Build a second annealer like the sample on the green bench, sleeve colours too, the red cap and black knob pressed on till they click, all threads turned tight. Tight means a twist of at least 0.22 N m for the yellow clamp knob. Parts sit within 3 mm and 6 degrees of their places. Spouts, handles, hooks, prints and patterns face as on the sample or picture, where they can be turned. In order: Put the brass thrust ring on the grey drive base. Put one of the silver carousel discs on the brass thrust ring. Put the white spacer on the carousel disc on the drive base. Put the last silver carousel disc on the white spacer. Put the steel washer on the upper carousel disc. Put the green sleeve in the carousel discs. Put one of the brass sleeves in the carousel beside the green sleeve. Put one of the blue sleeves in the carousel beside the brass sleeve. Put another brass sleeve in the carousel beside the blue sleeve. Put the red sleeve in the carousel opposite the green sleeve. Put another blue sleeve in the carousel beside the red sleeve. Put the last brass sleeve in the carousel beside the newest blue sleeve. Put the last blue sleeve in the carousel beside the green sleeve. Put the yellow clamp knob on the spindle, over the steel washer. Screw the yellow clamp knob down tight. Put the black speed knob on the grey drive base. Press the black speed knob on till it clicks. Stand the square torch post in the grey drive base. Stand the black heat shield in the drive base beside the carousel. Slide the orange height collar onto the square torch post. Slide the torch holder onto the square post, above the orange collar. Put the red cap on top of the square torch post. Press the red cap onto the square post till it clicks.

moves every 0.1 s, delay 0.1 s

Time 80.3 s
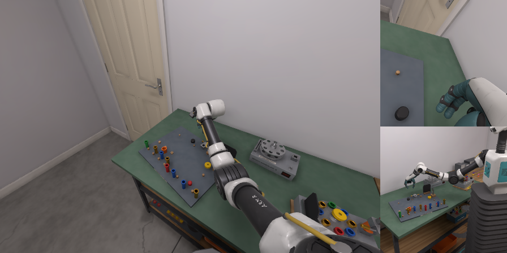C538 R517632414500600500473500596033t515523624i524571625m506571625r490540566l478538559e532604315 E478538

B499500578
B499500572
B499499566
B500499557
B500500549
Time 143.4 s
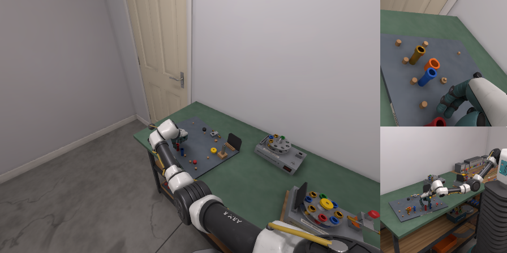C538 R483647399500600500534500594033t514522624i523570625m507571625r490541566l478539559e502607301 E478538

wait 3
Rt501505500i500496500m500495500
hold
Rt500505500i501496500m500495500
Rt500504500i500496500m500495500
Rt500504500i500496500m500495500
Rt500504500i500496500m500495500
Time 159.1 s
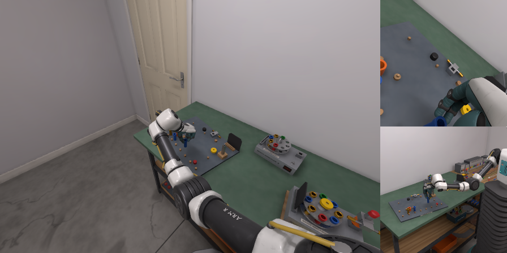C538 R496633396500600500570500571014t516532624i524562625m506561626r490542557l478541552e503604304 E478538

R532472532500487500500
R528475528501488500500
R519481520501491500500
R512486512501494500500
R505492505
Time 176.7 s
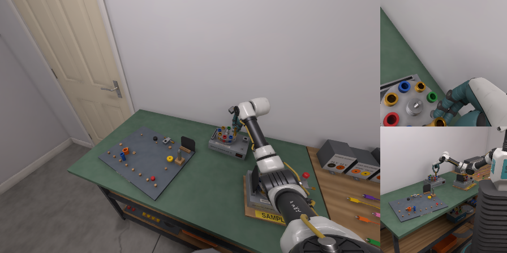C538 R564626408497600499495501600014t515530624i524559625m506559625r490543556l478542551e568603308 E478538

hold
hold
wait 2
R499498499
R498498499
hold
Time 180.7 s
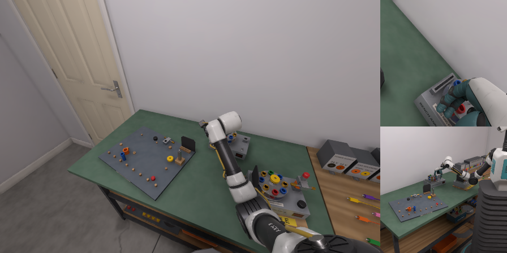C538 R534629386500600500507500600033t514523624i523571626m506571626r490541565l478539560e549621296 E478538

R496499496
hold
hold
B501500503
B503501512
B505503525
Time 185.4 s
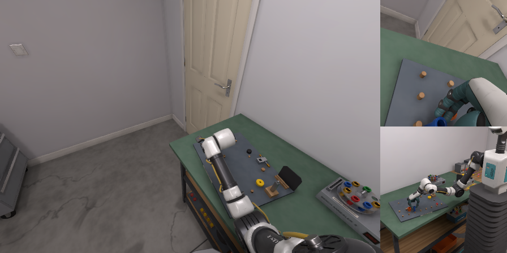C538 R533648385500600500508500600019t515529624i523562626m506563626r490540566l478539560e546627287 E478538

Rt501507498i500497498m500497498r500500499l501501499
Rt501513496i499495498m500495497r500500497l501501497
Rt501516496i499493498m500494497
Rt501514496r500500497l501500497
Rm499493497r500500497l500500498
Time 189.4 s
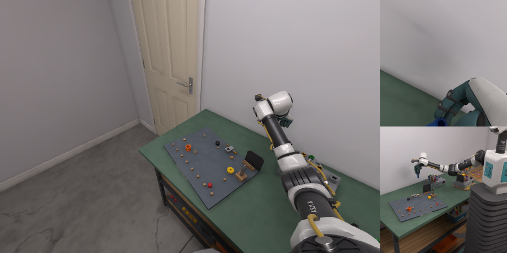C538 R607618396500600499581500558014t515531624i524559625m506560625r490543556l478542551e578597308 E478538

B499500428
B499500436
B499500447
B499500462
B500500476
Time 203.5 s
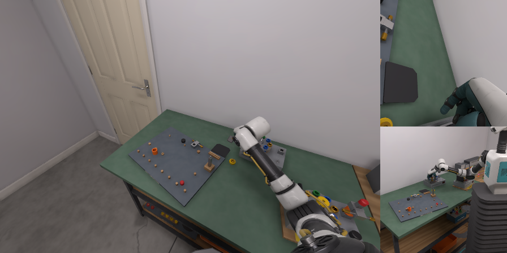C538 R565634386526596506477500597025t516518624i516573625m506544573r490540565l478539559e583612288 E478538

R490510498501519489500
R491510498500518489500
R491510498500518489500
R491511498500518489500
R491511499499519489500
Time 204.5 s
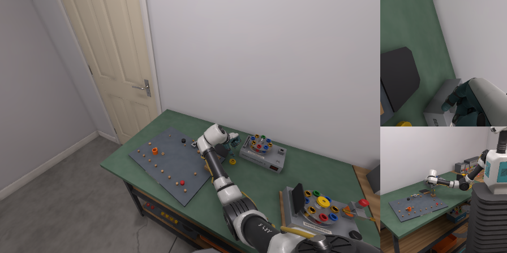C538 R558645384553582478537500593031t515515624i515578625m506544574r490540566l479539560e539622295 E478538

R492510499495519491500
R492510499495518492500
R492510499495516493500
R495507498496513494500
R496504499497509496500
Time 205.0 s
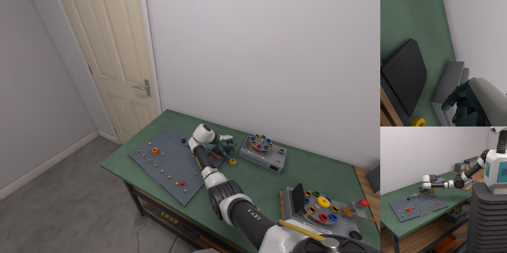C538 R555650384554573459560500580031t515515624i515578625m506544574r490540566l479539560e528613305 E478538

R498501498498506497500
hold
hold
hold
R502502497
R504506495
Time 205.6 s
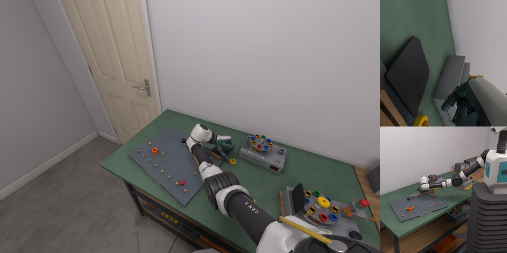C538 R554651383553569451568500574031t515515624i515578625m506544574r490540566l479539560e525608310 E478538

R508511492501499501500
R509513491
R508514492
R504512494
R501510496
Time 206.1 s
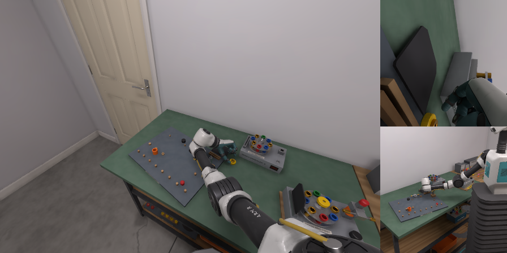C538 R557657381553570452567500574031t515515624i515578625m506544574r490540566l479539560e527612307 E478538

R500508497
R500504498
hold
hold
hold
hold
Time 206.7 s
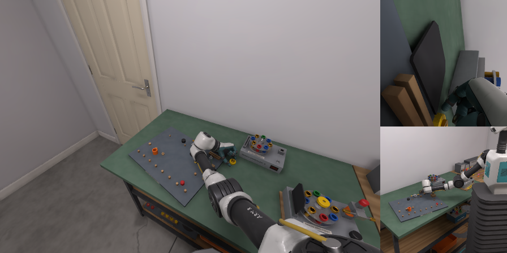C538 R558660380553570452567500574031t515515624i515578625m506544574r490540566l479539560e527612307 E478538

Rt501506500i500495500
hold
Rt500505500
Rt500504500i500496500
Rt500504500i500496500
Ri500496500
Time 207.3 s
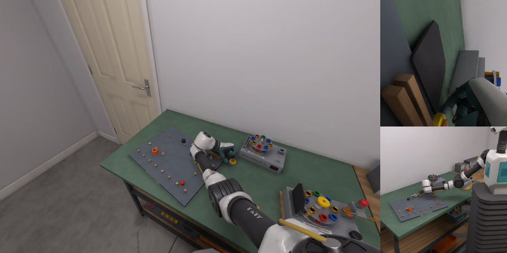C538 R558660380553570452567500574023t515521624i515574625m506544574r490540566l479539560e528612307 E478538

Rt501504500i500495500
Ri500495500
Rt500504500i500495500
Rt501504499i501496499
Rt501510498i501490498m500500497r500500497l500500498
Rt502512497i502488497
Rt501506498i501493498m500500497r500500497l501500497
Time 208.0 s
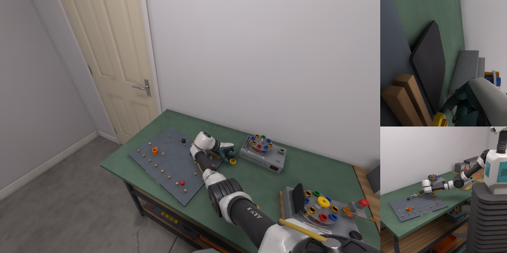C538 R558660380553570452567500574017t515525624i515569625m506544573r490540565l479539559e528612307 E478538

Rt501506499m500500497r500500497l501501497
R499497499m500500497
R499494499m500500497r500500497l500500498
R500491498502500501500m500500497r500500497l500500498
R501489497504500504500
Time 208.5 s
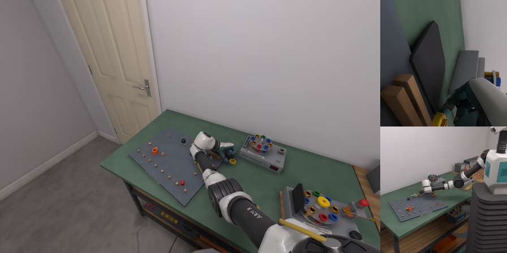C538 R558660380553570452567500574017t515524624i515568625m506544568r490540561l479540555e527612307 E478538

R502489496508500509500m500500497r500501498l500501498
R502489496511500513500
R502490495514500515500
R502492494514501516500m500501499r500501499l500501499
R502494494514501516500
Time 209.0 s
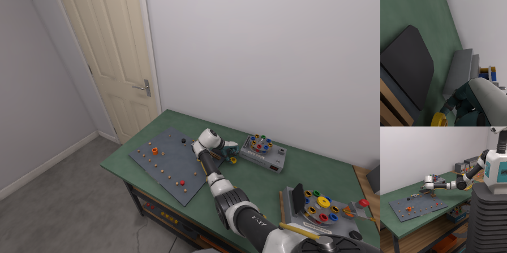C538 R558656379542583463567500574017t515524624i515568625m506544564r490541558l478540553e534619300 E478538

R503494494514500516500
R503495494515500516500
R503496494515500516500
R503497494514500516500
R503497494514500516500
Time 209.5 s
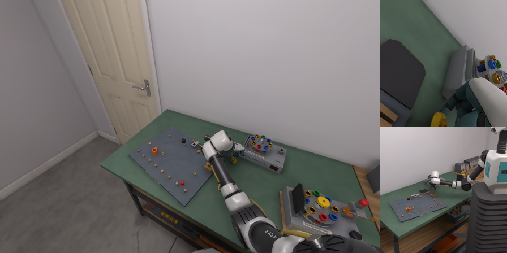C538 R559655378518597484567500574018t515524624i515568625m506545564r490542557l478541552e546625289 E478538

R503498494514500516500
R503498494514500516500
R502499494515500516500
R502499494515500516500t500508498r500501499
R502500494514500516500
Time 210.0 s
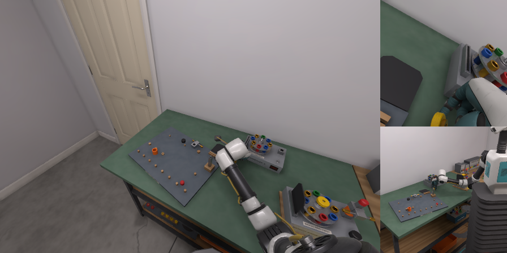C538 R559655377492599508567500574018t515524624i515568625m506545564r490542557l478541552e564627278 E478538

R503500495514500516500
R503500495514500516500t500507499
R502501495515500516500i501493499
R502501495515500516500
R502502495515500517500
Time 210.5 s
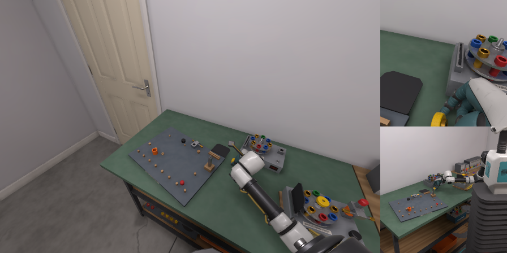C538 R559656375467590530567500574017t515525624i515569625m506545564r490542557l478541552e583621265 E478538

R501501495513500515500
R501501496511500512500
R500500498507500508500
R500500499504500504500t501507499
hold
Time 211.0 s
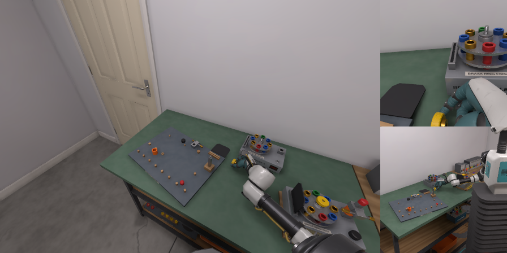C538 R559656374449573546567500574017t514525624i516569625m506545564r490542557l478541552e592616257 E478538

hold
R499499500500500500500
hold
R498500500
R498502501
R498503501
R499503501
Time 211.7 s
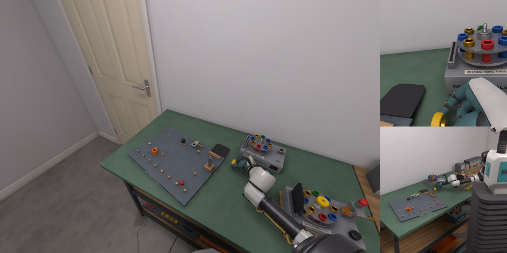C538 R559657374448572547567500574017t515525624i516569625m506545564r490542557l478541552e591617256 E478538

hold
Rt501505499i500495499
Rt500502500i500498500
R499499500500499500500t500499500i500501500
Rt500497500i501503500
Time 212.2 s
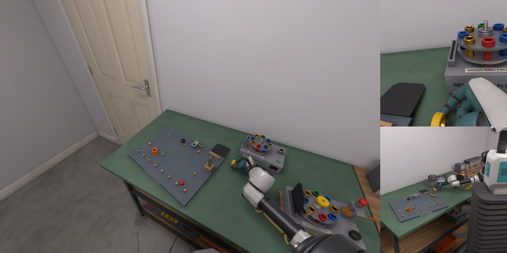C538 R559658374448572547567500574018t515524624i515569625m506545564r490542557l478541552e590617256 E478538

R499499500499499499500t500495500i500505500
R498498500497500496500t500495500i500505500m500499505r500499502l500500502
R498497501494501493500m500500506r500498506l500500503
R497497501490501489500m500500506l500499503
R496496502487501486500m500500505l501497504
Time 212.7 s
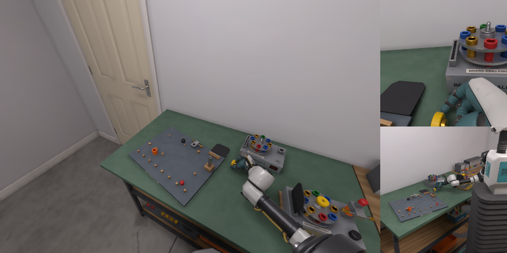C538 R559658374451575544567500574026t514519625i515575625m506544568r490541559l478541553e590618257 E478538

R496496502486500484500m500499504r500500502l501498504
R496496502485500484500m500499503r500500502l501499504
R496497503485500484500r500500502l500500502
R496497503485500484500r500500502l500500501
R496498503486500483500r500500502
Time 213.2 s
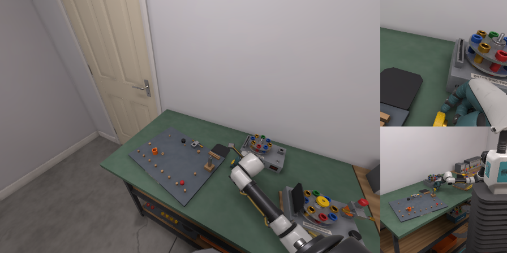C538 R559658375471592526567500574027t514518625i515576625m506543574r490540564l479539559e579623266 E478538

R496498502486500483500
R496498502486500484500
R496498502485500484500
R496498502485500484500
R496499502485500483500
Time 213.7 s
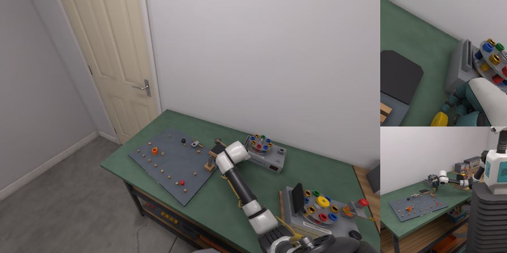C538 R559658375497600503567500574027t514518625i515576625m506543574r490540566l479539559e561628278 E478538

R496499502486500483500
R496499502486500484500
R496499502486500484500
R497500502486500484500
R497500502486500483500
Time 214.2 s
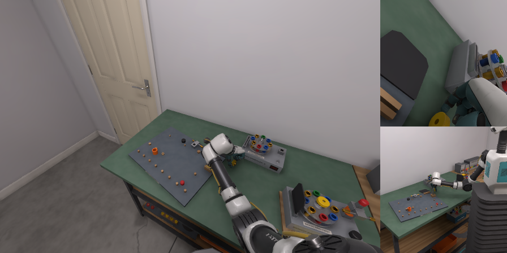C538 R558658375520596481567501574027t514518625i515576625m506543574r490540566l479539559e544626289 E478538

R497500501486500483500
R497500501486500484500
R497501501486500485500
R498500501488500487500
R498500500491500489500
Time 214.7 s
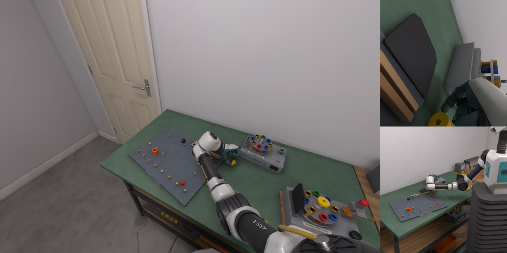C538 R558658376546578458567500574027t514518625i515576625m506543574r490540566l479539559e532620299 E478538

hold
hold
R500498498500499500500
hold
hold
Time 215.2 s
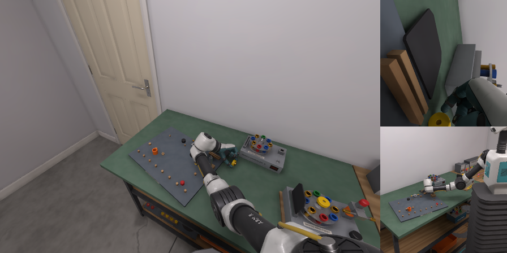C538 R558658376553570452567500574027t514518625i515576625m506543574r490540566l479539559e529617302 E478538

hold
R499499499t501506500i500495500
hold
R499498499i499495500
Rt500505500i500495500
Ri500495500
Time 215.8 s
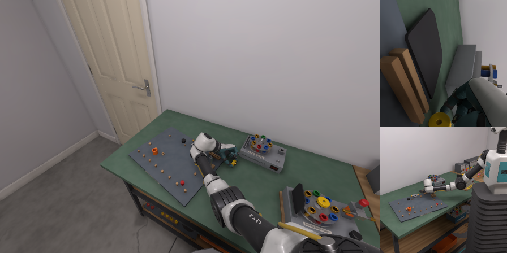C538 R558658376553570452567500574019t515523625i515571626m506543574r490540566l479539559e529617302 E478538

Rt500501500i500498500
Rt500507498i501492498m500500499r500500499
Rt501514496i502486496m500500497r500500497l501500498
Rt501518495i502483495
Rm500500497r500500497l501501497
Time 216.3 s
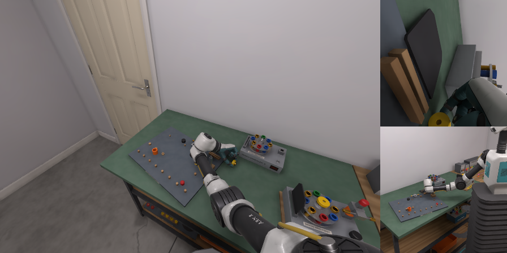C538 R558658376553570452567500574017t515525625i515569625m506543573r490540566l479539559e529617302 E478538

Rt501518495i502483495m500500497r500500497
R500498499m500500497l500500498
R500497500m500500497r500500497l500500498
R500495500
R500493499502501502500m500500497r500500497l500501498
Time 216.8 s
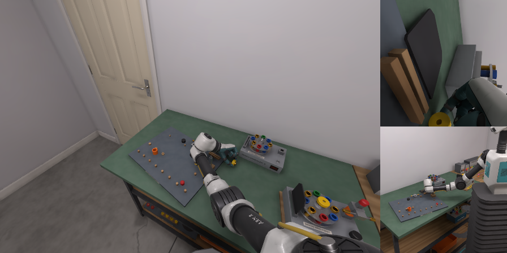C538 R558658376553570452567500574015t515526624i515568625m507543568r491540561l479539555e529617302 E478538

R501492498504501505500
R501492497508500509500m500500497r499501498l500501498
R502493497511500512500
R502494496514500514500
R502495496514500516500m500501499r500501499l500501499
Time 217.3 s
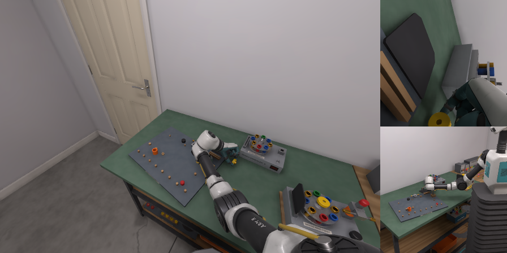C538 R558656376546579458567500574015t515526624i515568625m507543564r490541557l479541552e533620298 E478538

R502496496514500516500
R502496497514500516500
R502497496515500516500m500501500r500501499
R502497496515500516500
R503498496515500516500
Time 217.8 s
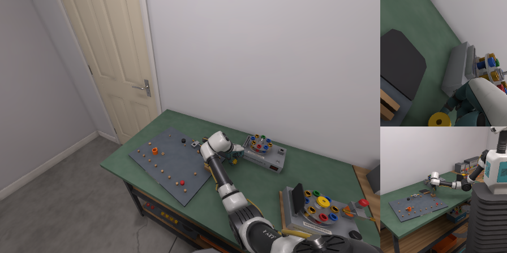C538 R559656375523595479567500574016t515526624i515568625m507545563r490542556l478542551e544626289 E478538

R503499496514500516500
R503499496514500516500
R503499496514500516500
R502500496514500516500
R502500496515500516500
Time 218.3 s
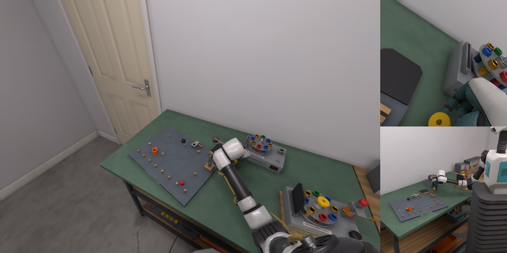C538 R559656375497600503567500574016t515526624i515568625m507545563r490542556l478542551e561628279 E478538

R502501497515500516500
R502501497514500516500
R502501496514500517500
R502501496514500517500
R502502497515500516500
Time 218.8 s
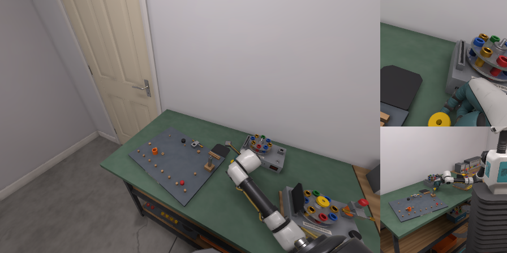C538 R559657375472593525567500574016t515526624i515568625m507545563r490542556l478542551e579623267 E478538

R502502498515500516500
R501502498514500515500
R500501498511500512500
R500502498507500508500
R500503499504500504500t502517495
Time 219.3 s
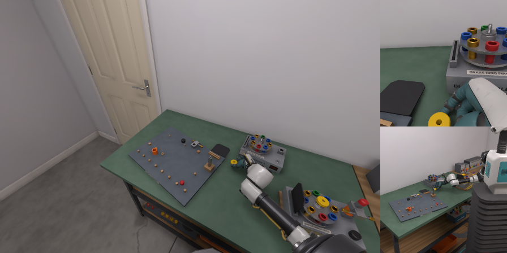C538 R559658375451575544567500574016t515526624i515568625m507545563r490542556l478542551e590617258 E478538

R499503500
R499502500
hold
R499500500
hold
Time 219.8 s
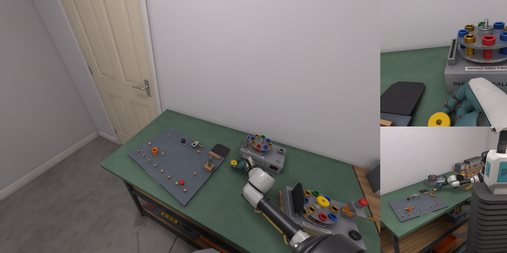C538 R559659374448572547567500574016t515526624i515568625m507545563r490542556l478542551e590618256 E478538

R499499500
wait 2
R499499500
Rt502513497i502487497
Rt501504499i501496499
R499499500500499500500t500499500i500501500
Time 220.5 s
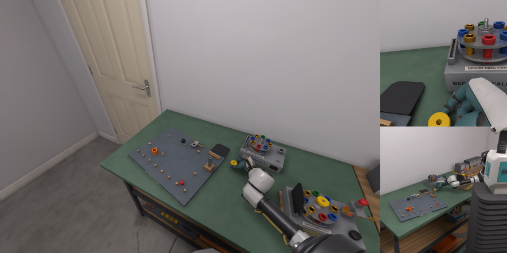C538 R559659374448572547567500574017t516525624i515568625m507545563r490542556l478542551e590618256 E478538

Rt500497500i500503500
R499498500t500499500i500501500
R500493499t500498500i500502500
R500486498499500499500t500494500i500505500m500500501r500500501l500500501
R500483499496498495500t500482500i500517500m500499505r500500503l501498503
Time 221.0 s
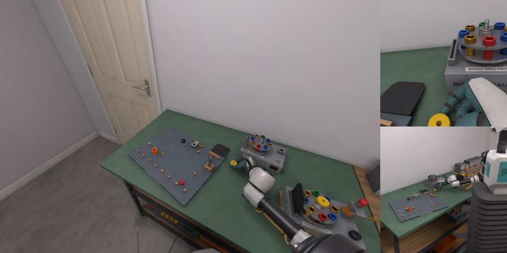C538 R559659374448572546566500575021t516523624i515571625m507545563r490542556l478542551e590617256 E478538

R499484501492495490500i500516500m500500506r500499503l501497504
R498486503489493487500m500500506r500498507l501497504
R496488503488492485500i500504500m500500506l500499505
R496488503488491484500m500499505r500500504l500501503
R496489502489491484500r500500502l500501503
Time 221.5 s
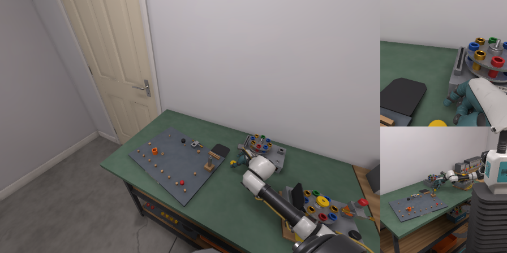C538 R560652374458586531560500580047t516505624i515589626m507544572r490540564l479538557e594613262 E478538

R496488502490491484500r500500502
R496489502490491483500t499500500
R496489503490491482500
R496490502490491483500
R496490502492492483500
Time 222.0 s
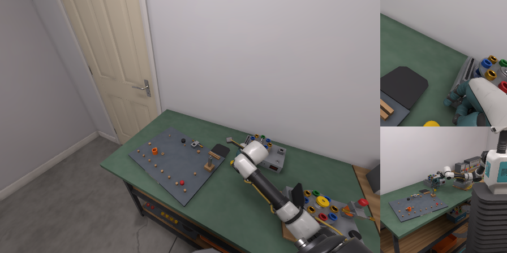C538 R559648375480597511547500588047t515505624i515589626m507544574r490540566l479539560e586617272 E478538

R496491501493493485500
R497493501495494488500
R498495500497496492500
R499497500
hold
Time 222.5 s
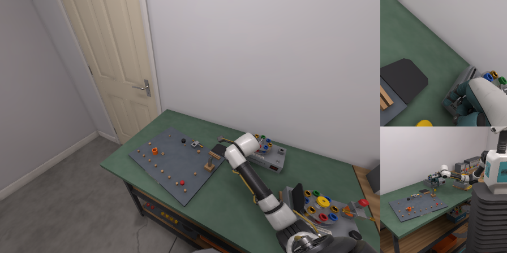C538 R559646375499600500538500592047t515505624i515589626m507544574r490540566l479539560e575622278 E478538

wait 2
Rt500499500i500501500m500500501
Rt500496501i502505500m499501512
Rt500490500i505511500m498513534
Rt500486499i506514499m499544547
Rt500488498i507511498m501557536
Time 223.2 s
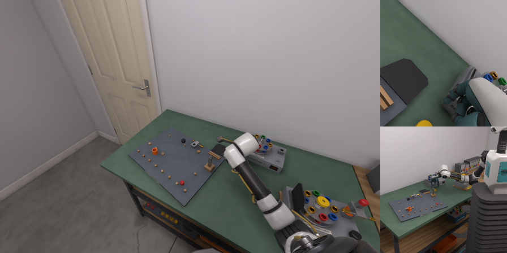C538 R559646375499600501538500592055t515500625i517595626m506545589r490540566l479539560e573623279 E478538

Rm502541516
Rm501525502
hold
hold
hold
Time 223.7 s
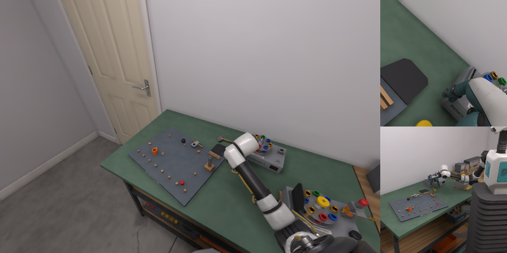C538 R559646375499600501538500592096t515488623i524602625m506603626r490540566l479539560e573623279 E478538

Ri500504499
hold
hold
R499498499499498500500t500518502i500487501m500488500
R499499499499496499500i500486501
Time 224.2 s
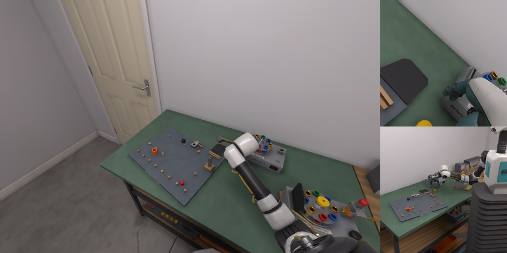C538 R559646375499600501538500593096t515489623i524605625m506606626r490540566l479539560e574623279 E478538

R499500499500492499500t500515501i500488500m500489500
R499501499500488500500t500511500i500490500m500489500
R500501499500485500500t500512500i500489500m500489500
R500501500500483500500t500506500i500489500m500488500
R499501500500482500500t500504500i500496500m500490500
